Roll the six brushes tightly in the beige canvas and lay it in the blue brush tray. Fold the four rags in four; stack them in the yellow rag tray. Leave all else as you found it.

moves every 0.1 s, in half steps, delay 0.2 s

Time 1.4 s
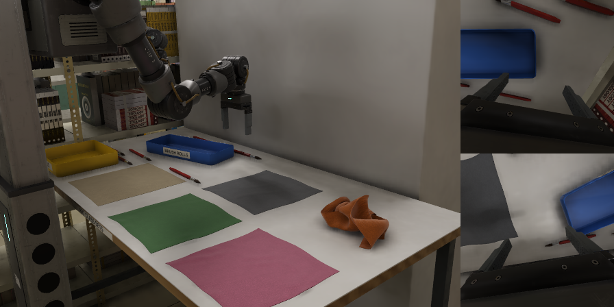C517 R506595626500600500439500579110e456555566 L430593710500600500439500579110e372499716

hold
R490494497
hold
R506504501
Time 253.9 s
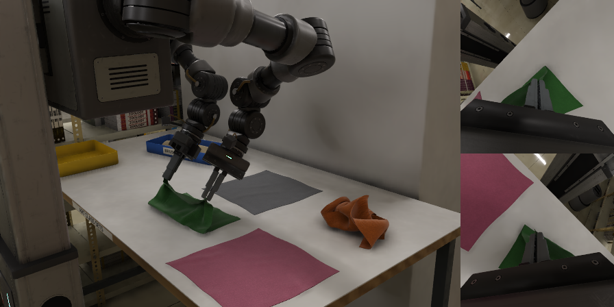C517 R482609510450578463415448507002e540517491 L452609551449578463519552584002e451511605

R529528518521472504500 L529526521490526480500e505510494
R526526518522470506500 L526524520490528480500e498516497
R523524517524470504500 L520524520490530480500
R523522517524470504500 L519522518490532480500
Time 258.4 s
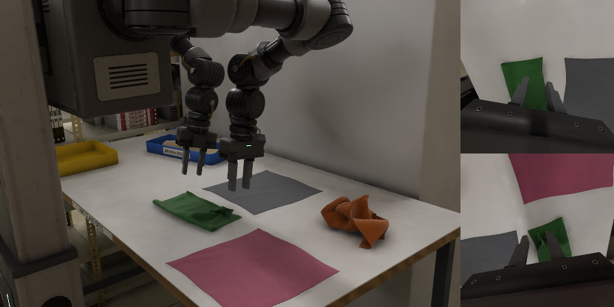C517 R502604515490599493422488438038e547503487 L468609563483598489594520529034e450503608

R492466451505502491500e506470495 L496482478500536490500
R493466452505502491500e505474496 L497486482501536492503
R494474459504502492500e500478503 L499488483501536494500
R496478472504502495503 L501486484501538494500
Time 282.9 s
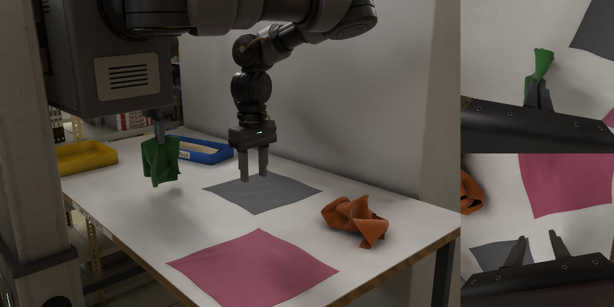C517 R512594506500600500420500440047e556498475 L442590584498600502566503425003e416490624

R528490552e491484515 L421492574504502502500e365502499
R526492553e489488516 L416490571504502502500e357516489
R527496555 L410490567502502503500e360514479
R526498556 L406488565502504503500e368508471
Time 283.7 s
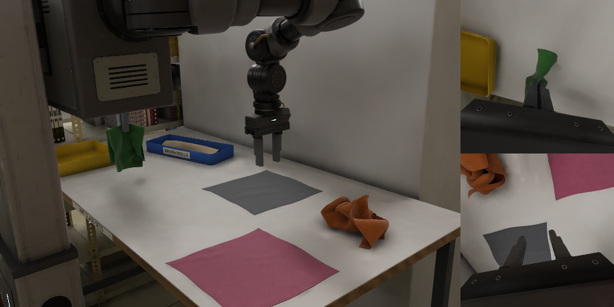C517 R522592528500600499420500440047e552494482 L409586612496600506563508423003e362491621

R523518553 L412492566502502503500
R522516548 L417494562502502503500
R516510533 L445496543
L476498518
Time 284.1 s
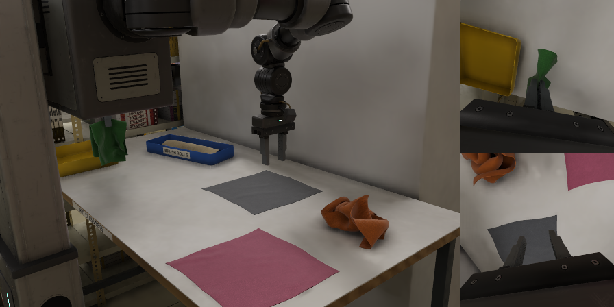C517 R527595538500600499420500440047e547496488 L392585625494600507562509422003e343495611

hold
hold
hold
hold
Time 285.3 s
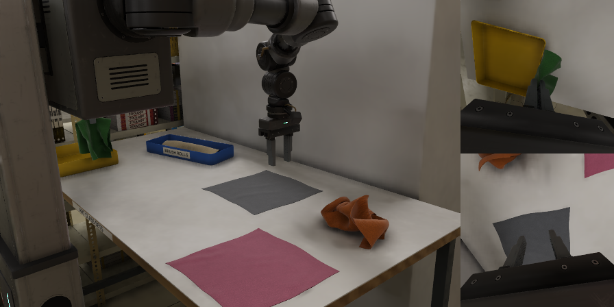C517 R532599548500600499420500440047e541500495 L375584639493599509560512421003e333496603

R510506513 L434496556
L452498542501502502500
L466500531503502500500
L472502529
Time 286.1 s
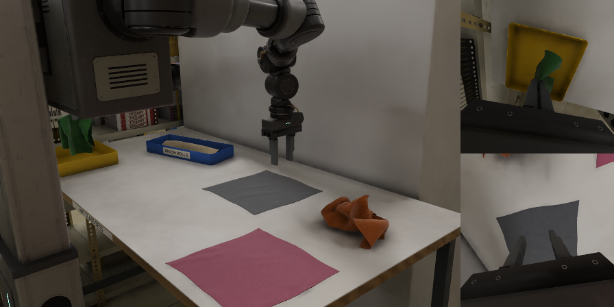C517 R534600553500600500420500440047e535502499 L354585658492599511559514420003e331494602

L468504537
L478504527503500500500
L485506519
L487508515
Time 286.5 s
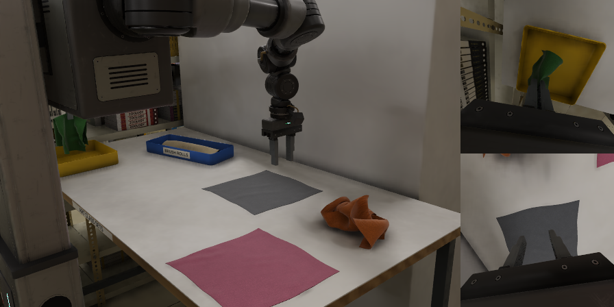C517 R534600553500600500420500440047e536502499 L347586667491599512559515420003e335494605

L486510518
R500500500 L483514523
L483520523
L486526521
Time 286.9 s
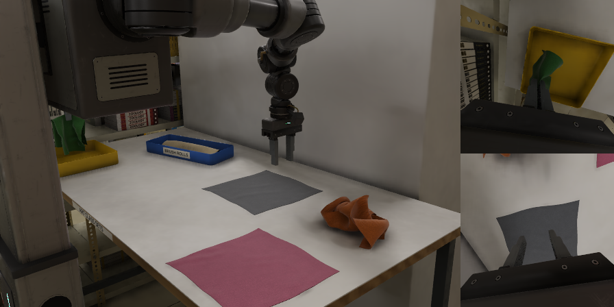C517 R534600553500600500420500440047e536502499 L344588670491599513559515420003e337495607

L488530514
L492530509
L495526504
L497518502
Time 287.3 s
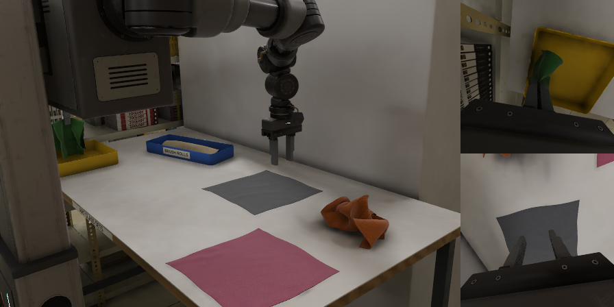C517 R534600553500600500420500440047e535502499 L341593674491599512559515420003e342496610

L498510501
hold
hold
L502498499
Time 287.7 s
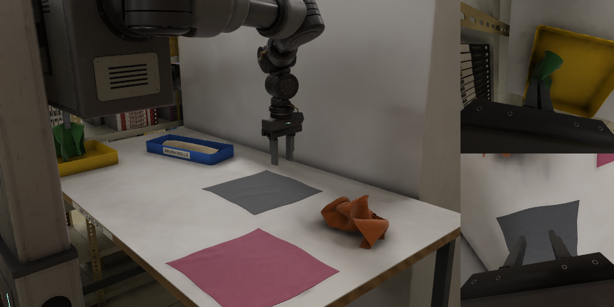C517 R534600553500600500420500440047e535502499 L341597675491599513559515420003e345497612

hold
hold
hold
hold
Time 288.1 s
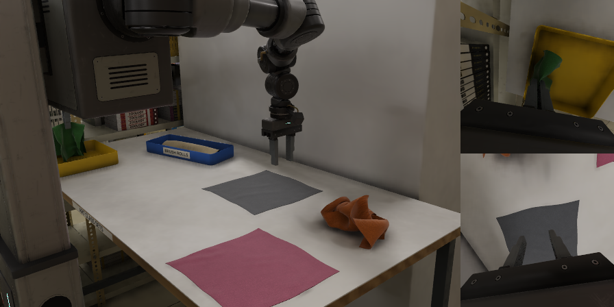C517 R534600553500600500420500440047e535502499 L341597675491599513559516420003e345497612

hold
hold
hold
hold
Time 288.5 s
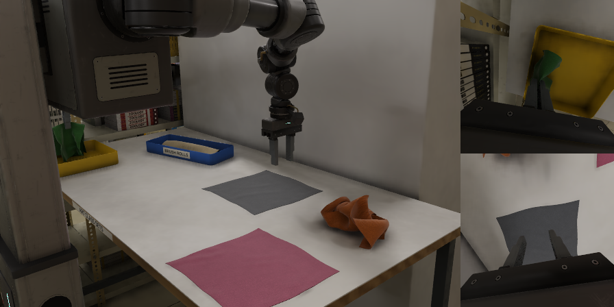C517 R534600553500600500420500440047e535502499 L341597675491599513559516420003e345497612

L500510500495500496500
L500518500491500495500
L504524495491500495500
L510522490494500495500
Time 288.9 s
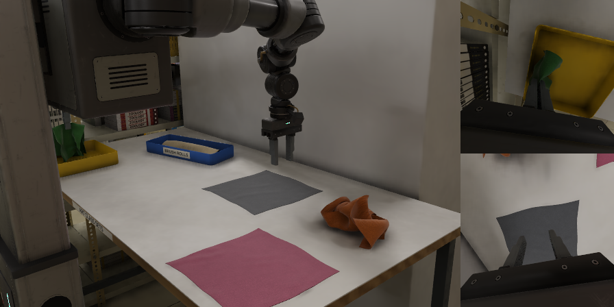C517 R534600553500600500420500440047e535502500 L341598675492599511559513420003e346498612

L514520482
L516516478
L518516471504500502500
L521518468506500505500
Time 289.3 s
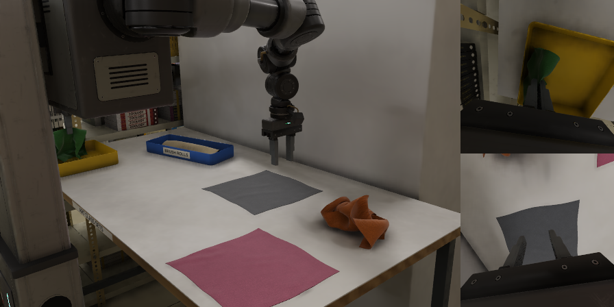C517 R534600554500600500420500440047e536502499 L343602673495600507559508420003e349500614

L523522467511500507500
L525524468512500509500
L526528465513500510500
L524528466513500510500
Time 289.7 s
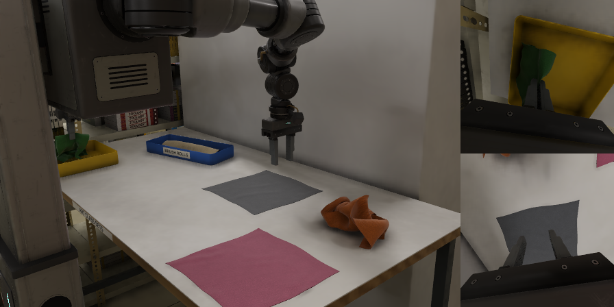C517 R534600553500600500420500440047e535502499 L347606667491599512559515420003e344498611

L516520475511500507500
hold
hold
hold
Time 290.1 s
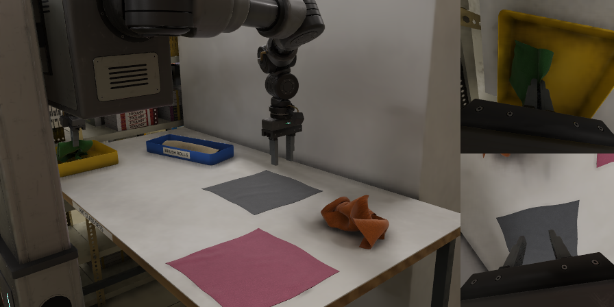C517 R534600553500600500420500440047e535502499 L351611661486597519558524422003e342498610

L509512488508500507500
L519526475514500512500
L525534468518500514500
L524532469517500512500
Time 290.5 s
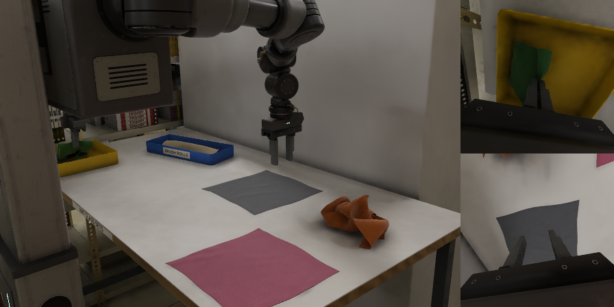C517 R534600553500600500420500440047e535502499 L351612660483596522557528423003e342498610

L521530471517500512500
L518528474517500512500
L517524477513500510500
L515518481511500507500
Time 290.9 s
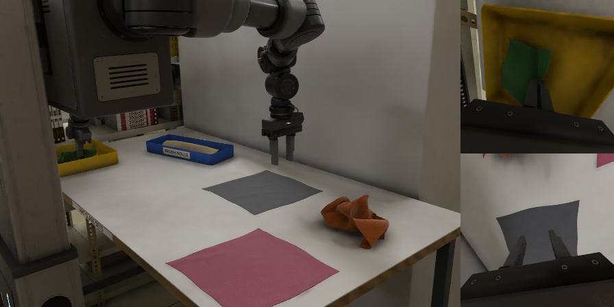C517 R534600553500600500420500440047e535502499 L356619654475591533554542427003e346501612

L512514486506500505500
L507512487505500504500
hold
hold
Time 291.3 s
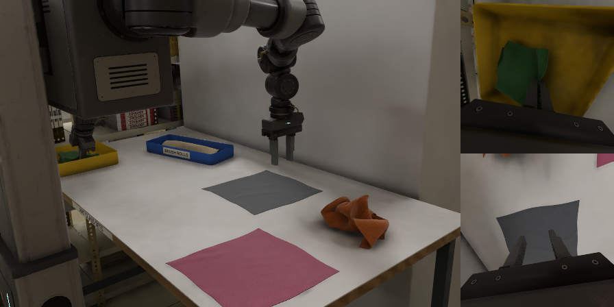C517 R534600553500600500420500440047e535502499 L359623650471587540552549430003e351505615

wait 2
L500500500500500500510
hold
L500498500
hold
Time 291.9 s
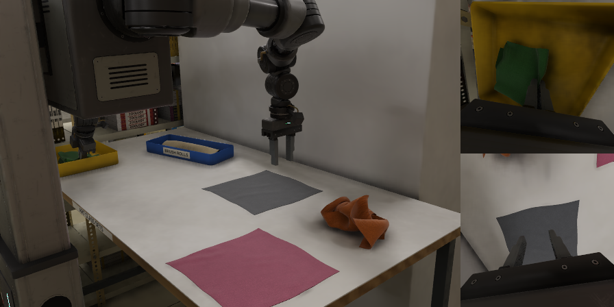C517 R534600553500600500420500440047e535502499 L359623650471587540552550430003e351505615

L502498499500500500508
L502498496
L505496494500500500504
L505494491497500500500
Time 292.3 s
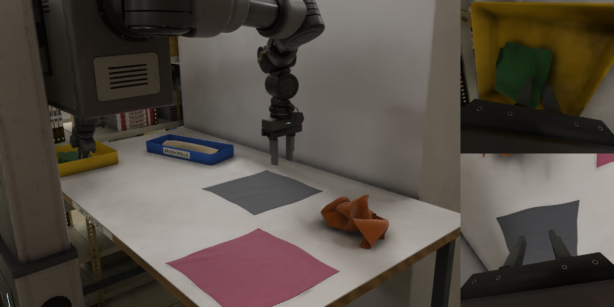C517 R534600553500600500420500440047e535502499 L359623650471587540552550430021e351505615

L509490488496500498500
L512484486495500496500
L512476483494500495504
L512468483491500492500
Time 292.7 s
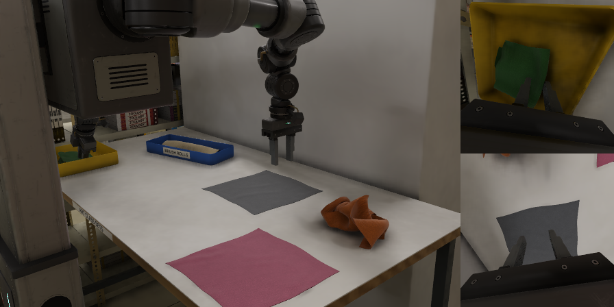C517 R534600553500600500420500440047e535502499 L360622648471588539552548429025e350504614

L512462483488500491500
L512454483487500490500
L512448483484500489505
L514440482483500488500
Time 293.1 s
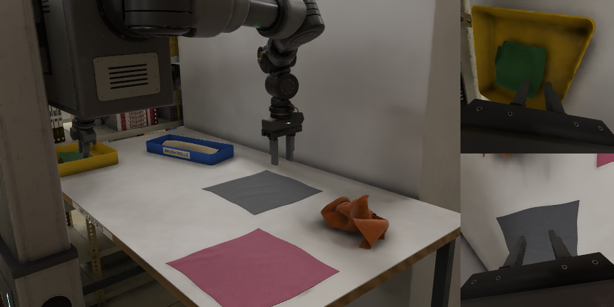C517 R534600553500600500420500440047e535502499 L363615645476591533554541426029e345500612

L515440481483500488500
L509460485
L505482494
L502498499
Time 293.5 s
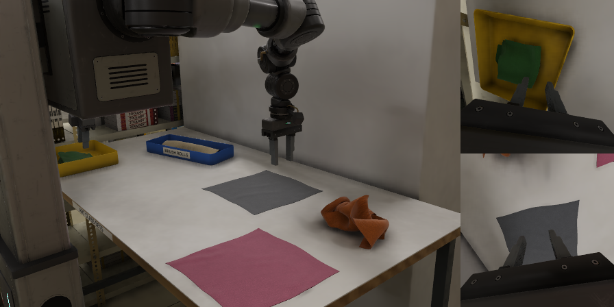C517 R534600553500600500420500440047e535502499 L365604641483596523557528423034e337495607

hold
hold
L491504512498500497500
L483508523494500495497
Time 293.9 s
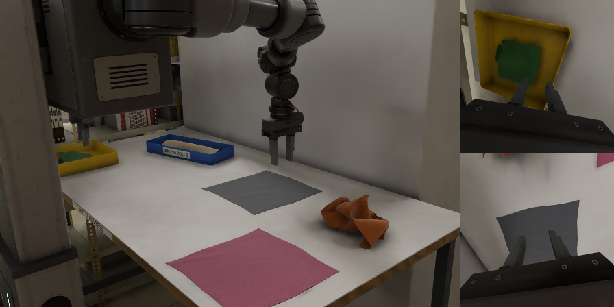C517 R534600553500600500420500440047e535502499 L366603641483596522557528423034e336494606

L471514538489500493500
L469520545488500491500
L464522548487500490500
L464520545487500490500
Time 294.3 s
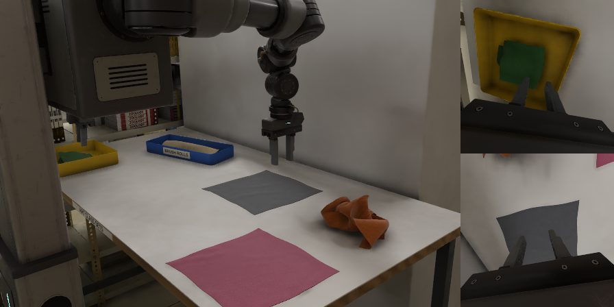C517 R534600553500600500420500440047e535502499 L362605646487598517558522421031e336494606

L471514538491500492500
L478510527494500495500
L486512518495500496500
L488514517495500496500
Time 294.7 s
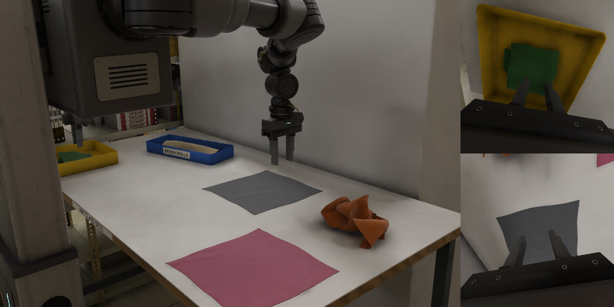C517 R534600553500600500420500440047e536502499 L356609655493599509559512420031e339496608

L486520518494500495500
L484524522494500495500
L481526525494500495500
L483524523494500495500
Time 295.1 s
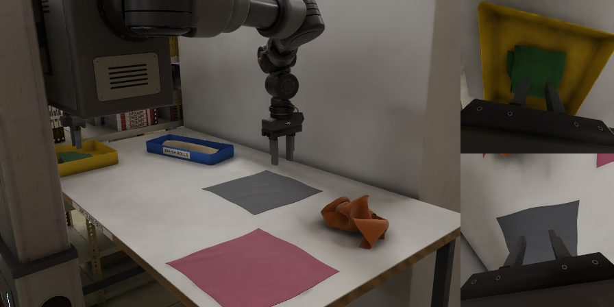C517 R534600553500600500420500440047e536502499 L353612658496600505559506420031e343499611

L486520518494500495500
L490516513
L495512506499500498500
L497512502
